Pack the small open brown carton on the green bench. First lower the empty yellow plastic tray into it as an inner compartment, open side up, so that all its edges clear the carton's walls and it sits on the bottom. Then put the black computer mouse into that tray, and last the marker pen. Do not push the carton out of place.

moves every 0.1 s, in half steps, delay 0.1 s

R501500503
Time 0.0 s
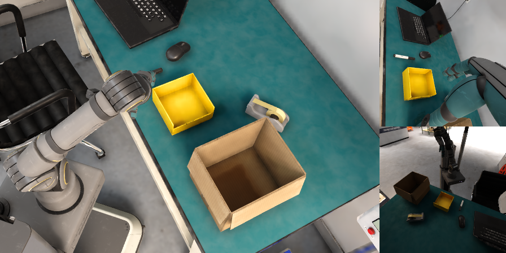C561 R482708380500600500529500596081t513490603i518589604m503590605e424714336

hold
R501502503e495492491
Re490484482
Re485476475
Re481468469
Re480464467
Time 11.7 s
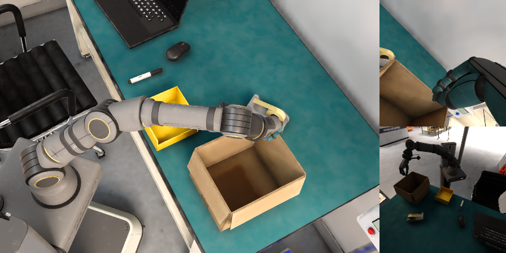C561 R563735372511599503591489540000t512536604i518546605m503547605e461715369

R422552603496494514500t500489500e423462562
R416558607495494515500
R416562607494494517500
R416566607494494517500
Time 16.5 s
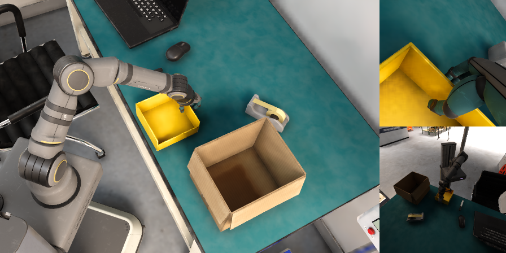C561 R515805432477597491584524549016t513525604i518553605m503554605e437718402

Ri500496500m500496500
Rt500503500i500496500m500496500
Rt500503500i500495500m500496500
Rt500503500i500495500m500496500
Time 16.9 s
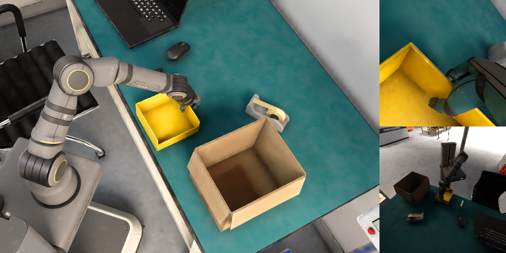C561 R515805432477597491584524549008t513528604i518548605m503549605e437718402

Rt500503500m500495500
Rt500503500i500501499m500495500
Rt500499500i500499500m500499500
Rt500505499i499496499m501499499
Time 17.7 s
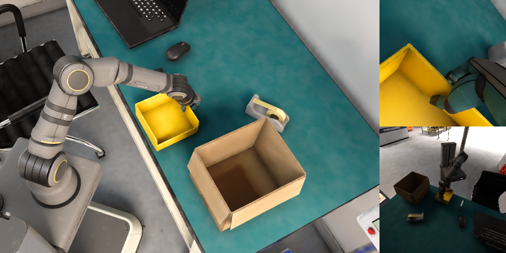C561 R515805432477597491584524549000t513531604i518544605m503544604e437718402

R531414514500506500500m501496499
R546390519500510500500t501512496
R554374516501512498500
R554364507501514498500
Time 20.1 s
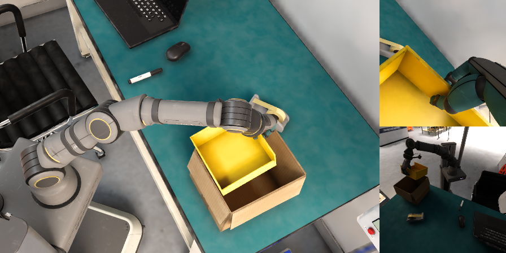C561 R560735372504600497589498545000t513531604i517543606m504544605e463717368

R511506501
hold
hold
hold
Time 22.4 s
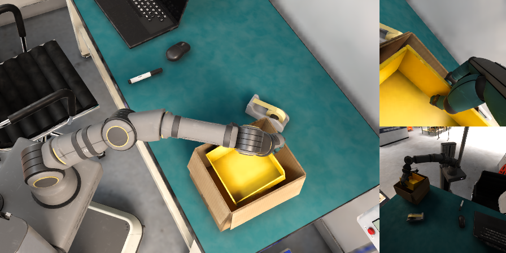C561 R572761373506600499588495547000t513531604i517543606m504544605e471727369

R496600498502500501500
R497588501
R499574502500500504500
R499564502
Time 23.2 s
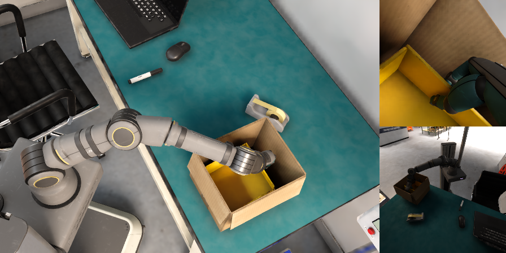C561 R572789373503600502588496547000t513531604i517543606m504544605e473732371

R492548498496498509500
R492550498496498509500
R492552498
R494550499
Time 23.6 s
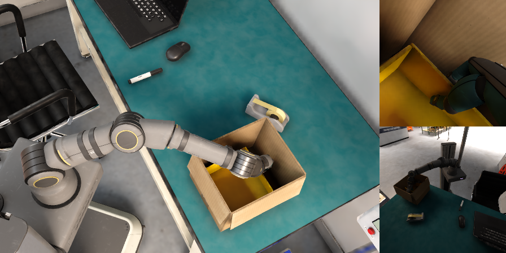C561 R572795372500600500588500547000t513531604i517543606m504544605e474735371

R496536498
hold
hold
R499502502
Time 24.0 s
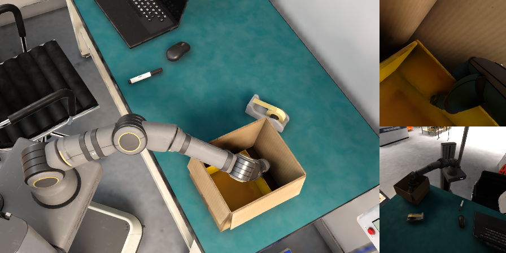C561 R571802372497600499588503548000t513532604i517543606m504544605e475738371

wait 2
Rt502509497i500494498m500497499
Rt501503499i500498499m500499499
Rt500499500i500501500m500501500
Rt500499500m500501500
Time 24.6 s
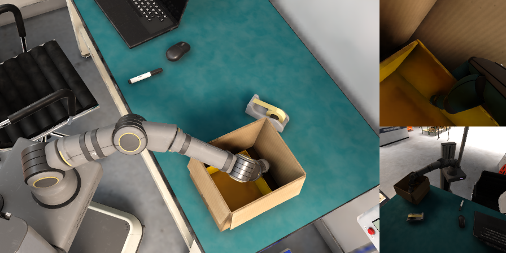C561 R571803372497600499588502548000t513531604i518544606m504544605e475738371

Rt500498500i500502500m500502500
Rt500498500i500502500m500503500
Rt500494500i500507500m500507500
Ri500509500m500507500
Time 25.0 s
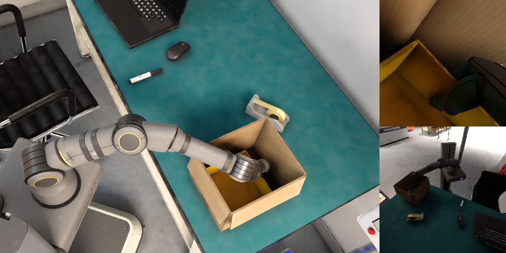C561 R571803372498600499588502548006t513529604i517547606m504548605e475738371

Rt500497500i500507500m500506500
hold
R500496500
R500476500
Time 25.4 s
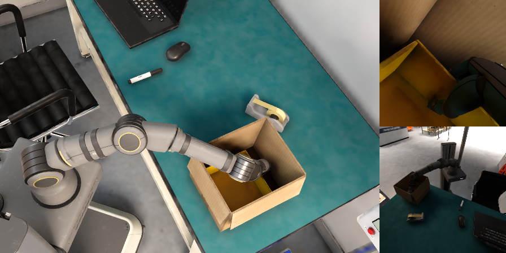C561 R571803372498600499588502548018t513524604i517555606m504554605e475738371

R500452500
R499426502e491480505
R497408503
R491396505500504500500
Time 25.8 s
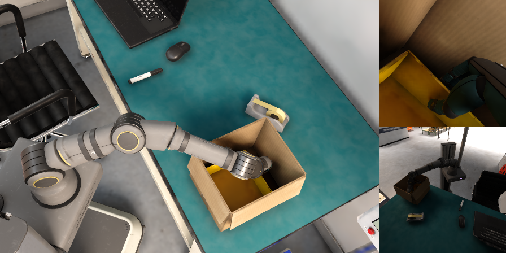C561 R571796372498600499588502548018t513524604i517555606m504555605e475736371

R483388508502506501500
R470384513503510503500
R457380522506514505500
R447378533508520506500
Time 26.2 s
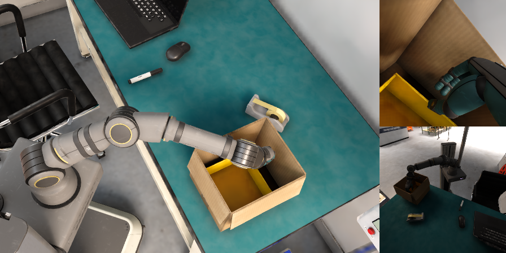C561 R569781373497600500589502545018t513524604i517555606m504555605e471730372

R441378548510524507500
R435384565512528508500
R431396583512530508500e425444547
R428418599514532508500e420452554
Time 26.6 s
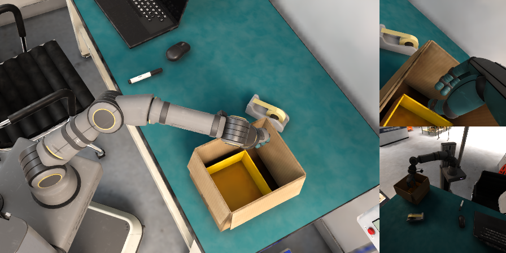C561 R559761381494600506594503533018t513524604i517555606m504555605e462719376

R424440613515534507500e415460556
R422462623515534507500e411466554
R421480629515532507500e412474552
R422498631515530505500
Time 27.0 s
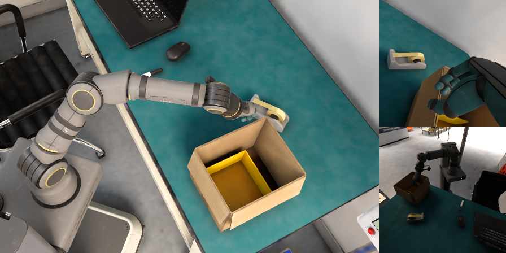C561 R548752398493599515599505516018t513524604i517555606m504555605e450712385

R424510632515530505500
R424520632514530504500
R425524630514530504500
R425528630513528501500
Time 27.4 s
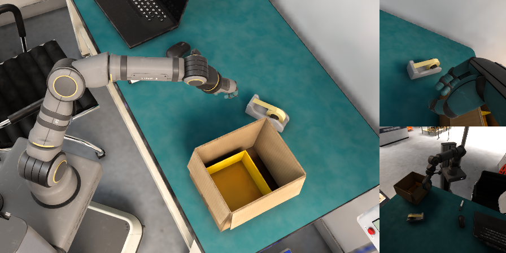C561 R536753418494597524600506501018t513524604i517555606m504555605e437710392

R425532630513528501500
R425536630513528500500e434536558
R426538631513528500500e438546559
R426540631513526500500e440554558
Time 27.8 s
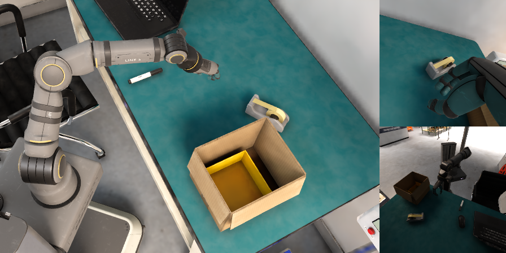C561 R525758438497595531599507486018t513524604i517555606m504555605e426713400

R426540631513526500500
R427540629513526500500
R427542629514526498500
R427544629514526498500
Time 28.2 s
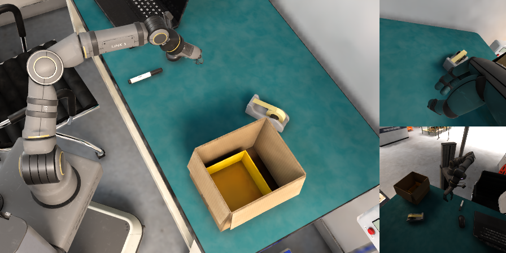C561 R514764459503593538596508473018t513524604i517555606m504555605e418721409

R427544629512526497500
R429544626512526497500
R431542620512524497500
R441538605511522496500
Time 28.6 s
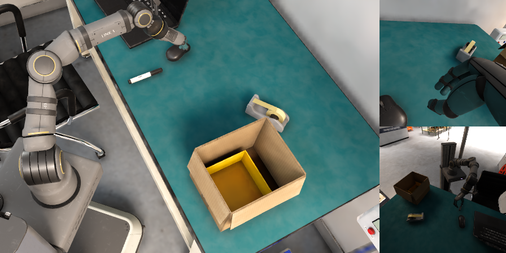C561 R503770478510590543591509460018t513524604i517555606m504555605e414732416

R453530584510518498500
R470520555
hold
hold
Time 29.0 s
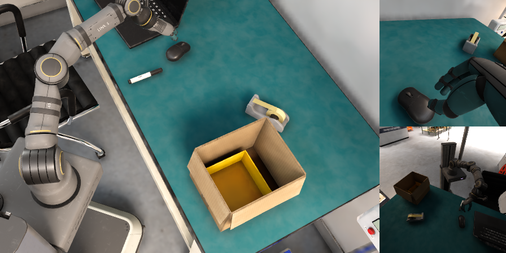C561 R496775491515588545587509452018t513524604i517555606m504555605e416741419

hold
R500500500
hold
R503502499t500497501i500502500m500502500
R507518499t500492501i500508500m500508500
R513540500t500487500i500513500m500513500
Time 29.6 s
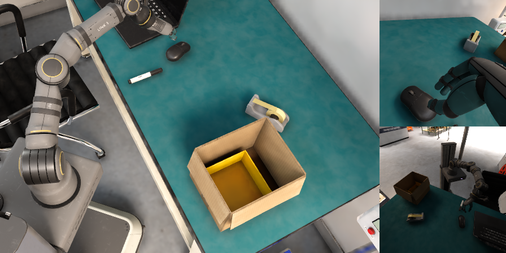C561 R496775492515588546587510452018t513524604i517555606m504555605e416742420

R518560499500502500500t500483500i500516500m500516500
R522574499t500482500i500517500m500517500
R524580500t500481500i500518500m500518500
R524582500500502500500t500486499i500513499m500514500
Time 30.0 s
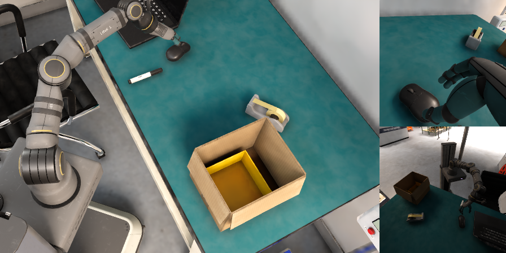C561 R498783492515588546587510452054t513506605i518573606m504573606e417745420

R524580505i500507499
R523576506
R521570512
R519564515
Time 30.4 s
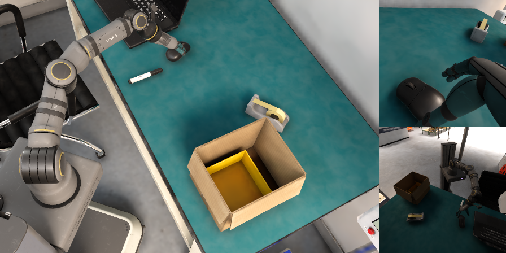C561 R501795493516588545587510451081t513493604i518586605m504586606e420751421

R516554518
R514546517
R509530513
R506518507
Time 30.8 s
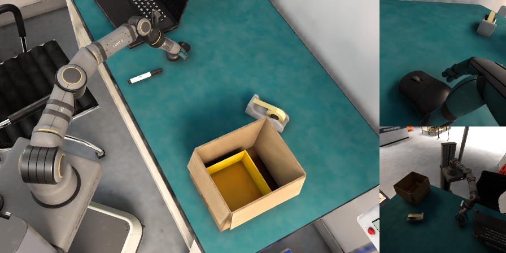C561 R504804495516588545587510451081t513492604i518586605m504587606e427757421

hold
hold
hold
hold
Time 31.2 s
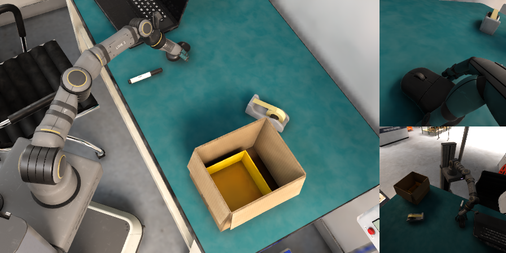C561 R505806496516588545587510451081t513492604i518586605m504587606e429759421

hold
R501498498
R503498497
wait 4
Rt500506500i500496500m500496499
hold
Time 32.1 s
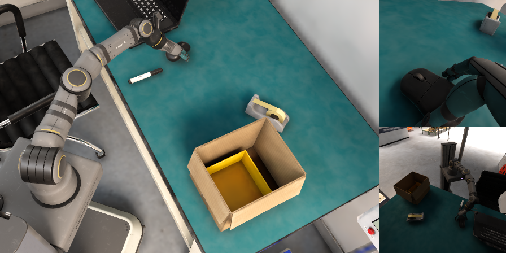C561 R505806496516588546587510451081t513493604i518586605m504586606e429758421

Rt500505500i500496500m500496500
Rt500504500i500496500m500494500
Rt500505500i500495500
Rt500505500i500496500m500495500
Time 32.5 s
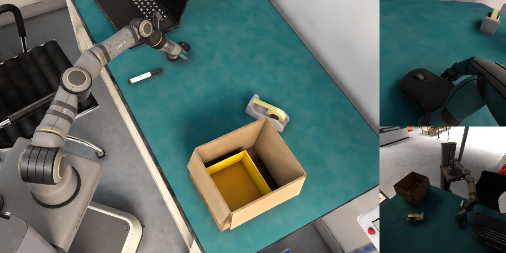C561 R505806496516588546587510451068t513500604i517580605m504580605e429758421

Rt500505500i500496500m500495500
Rt500505500i500495500m500495500
Rt500501500i500499500m500495500
Rt500502500m499500500
Rt500509500i500496500m500499500
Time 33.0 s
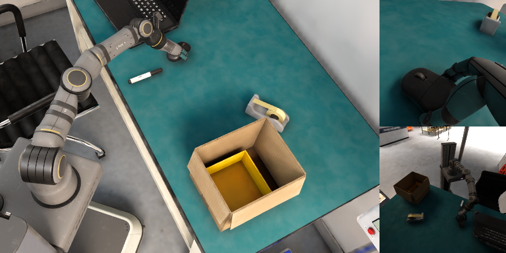C561 R505806496516588546587510451059t513503604i518576605m504574605e429758421

Rt500516500i500491500m500497500
Rt500518499i500488500m500494499
hold
R502484496t501517499i500487500m500493499
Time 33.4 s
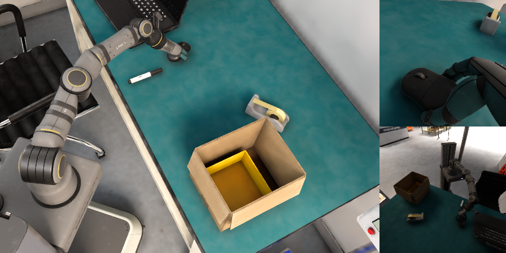C561 R505806496516588546587510451057t513506605i518576605m503574605e429758421

R503458493
R510426478i499487500e473464501
R519404454501500498500e455442501
R529392427501498498500e444430498
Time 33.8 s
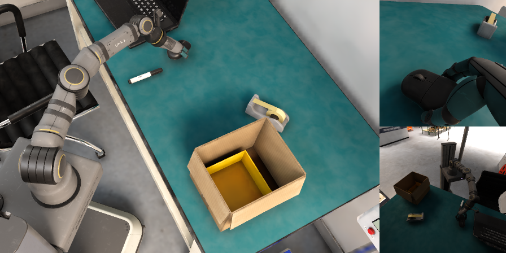C561 R506800494516588546587510451056t512506605i518575605m503573605e428756421

R536396407e445418490
R542406389500496500500
R546416380500496500500
R547424374
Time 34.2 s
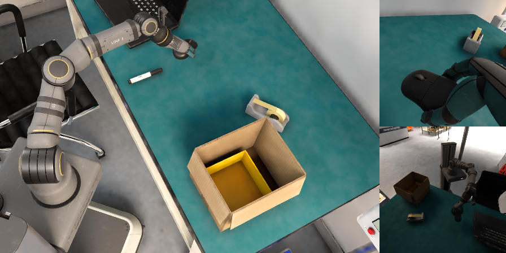C561 R511784481516587547588510453056t512506605i517575605m503573605e420744420

R548428372501496498500
R549432370
R551434369500496500500
R552436368500496500500e514430456
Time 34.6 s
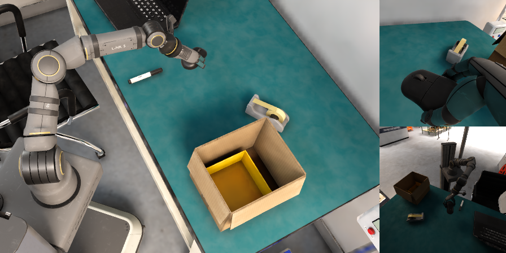C561 R519773462515587548589509455056t512506605i517575605m503573605e417731415

R552438368500496500500
R552440368500496500500
R552442368500496500500
R553444366498496499500
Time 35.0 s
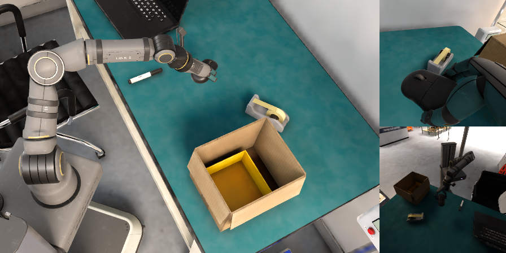C561 R526764442514587548590509457056t512506605i517575605m503573605e419720408

R551446365498494499500
R552450363498494499500
R552452363500494500500
R555456362499494502500t502517499
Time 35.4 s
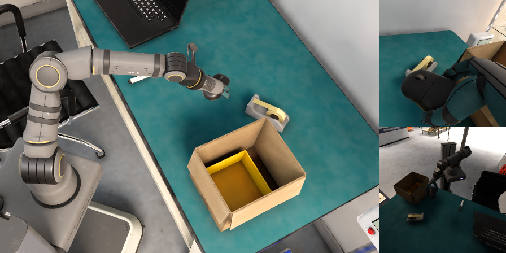C561 R534756421513587548591509459056t512506605i517575605m503573605e425711399

R555460362497494501500
R555466360497492503500e560484446
R554474360495492502500e565494450
R553484361494490504500e570502453
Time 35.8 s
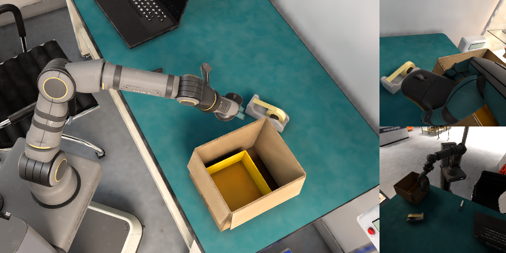C561 R543750400510587548592510463056t513506605i517575605m503573605e433706389

R551498365492490503500e575512455
R545512378491488505500
R537524400491490505500
R526524428493492506500
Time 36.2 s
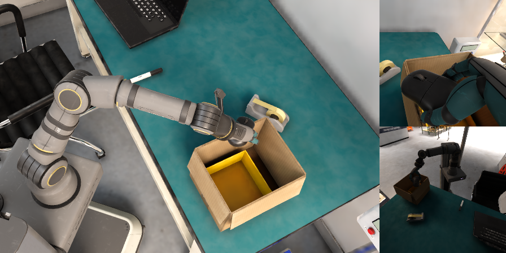C561 R550750380505589544594510468056t513506605i517575605m503573605e444708382

hold
R507508481
hold
hold
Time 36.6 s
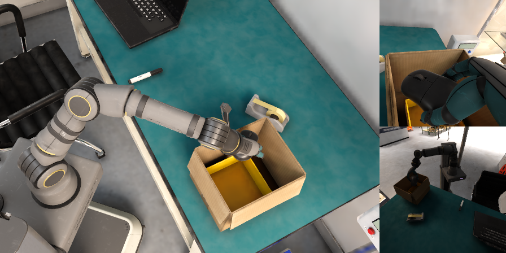C561 R553753373502591542595512470056t513506605i517575605m503573605e450710379

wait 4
R498498504
hold
hold
R499500502
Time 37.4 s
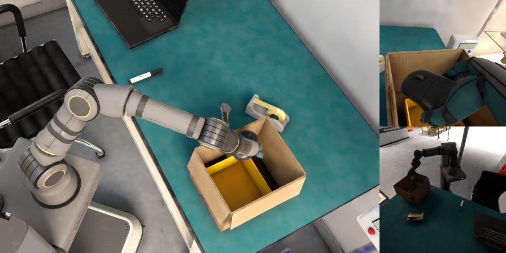C561 R552753373502591542595512470056t513506605i517575605m503573605e450710379

hold
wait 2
R502522486503500497500
R504546471506500496500
R507576455508500497500
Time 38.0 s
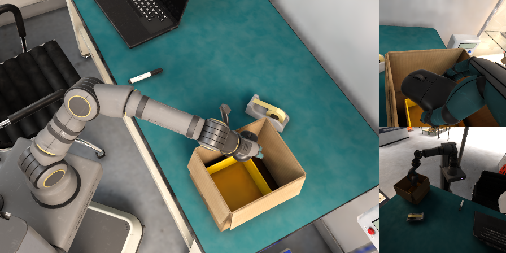C561 R553754372503590543595511470056t513506605i517575605m503573605e450710379

R510594450507500499500
R511606448499500502500
R513610453490500508500
R514604465479500512500
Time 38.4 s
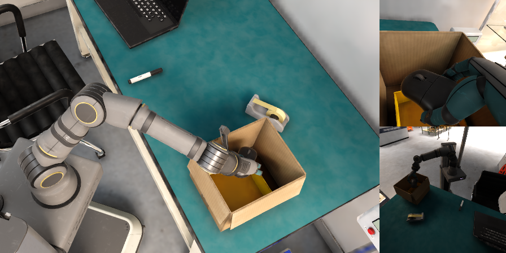C561 R554768365503589545595512471056t513506605i517575605m503573605e454711376

R515596476470500517500e548556524
R515582487467498518500e542558533
R514570493467498520500
R513562500468500516500
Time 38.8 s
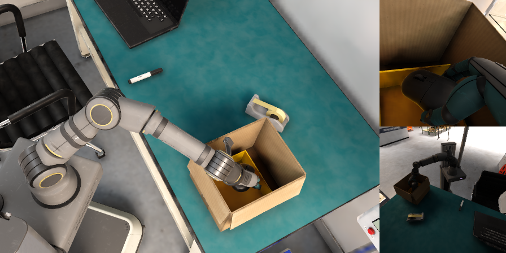C561 R556783360495595532594516469056t513506605i517575605m503573605e461719378

R513560501471500515500
R510558502477500511500
R505556503485500509500
R502552501491500505500
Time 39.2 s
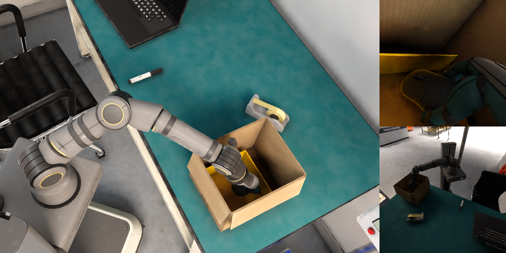C561 R558793359487597518592519467056t513506605i517575605m503573605e466727382

R500548500t501517499m501494500
R499546497
R497544497
R497532497
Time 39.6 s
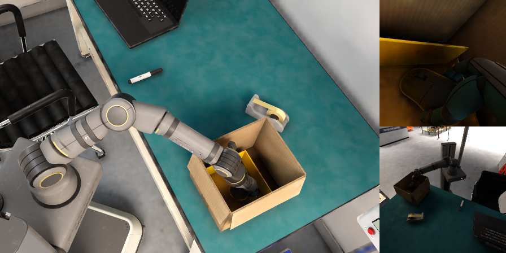C561 R558800359485598516592519466056t513506605i518575605m504573605e468731383

hold
R499508502498500499500
hold
hold
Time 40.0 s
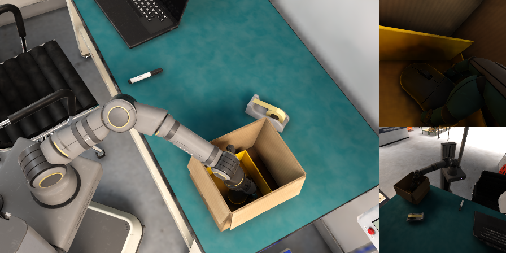C561 R558803359486598516592519466056t513506605i518575605m504573606e468732383

hold
R500500500t501513499i499491500m501495499
Rt500504500i500497500m500498500
Rt500499500i500501500m500501500
Rt500499500i500502500m500502500
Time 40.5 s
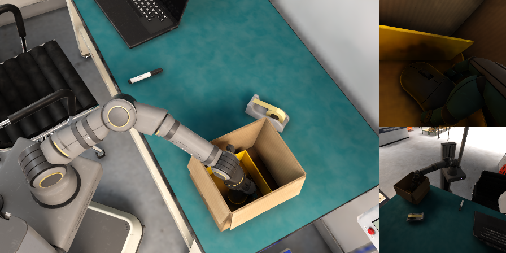C561 R558803359486598515592519466056t513505604i517575605m504573606e468732383

Rt500499500i500502500m500502500
Rt500498500i500502500m500503500
Rt500496500i500503500m500504500
Rt500496500i500502500
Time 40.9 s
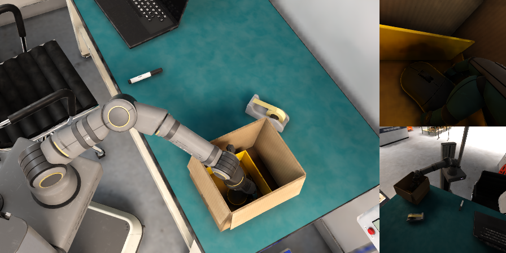C561 R558804359486598515592519466061t513503604i518577605m504576606e468732383

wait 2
R499496502
R499476502
R499450502m499500499
R497424503500502500500
